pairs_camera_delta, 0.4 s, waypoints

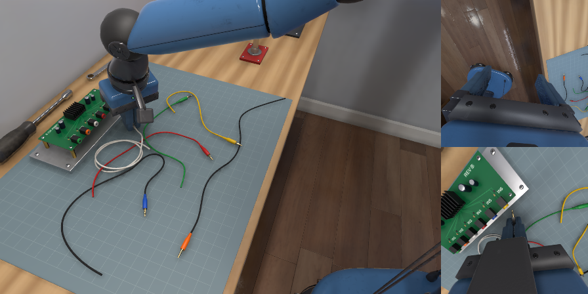R -186 -53 671, -20 52 83, 79 -42 45, 7. L 113 224 202, -22 66 72, -64 -65 40, 94. Camera 477, 5 -68 -73

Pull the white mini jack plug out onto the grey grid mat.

R: position x=+0 y=+0 z=+0 rotation rx=+0.0 ry=-0.1 rz=-0.1 grip=+11 | L: position x=+0 y=+0 z=+0
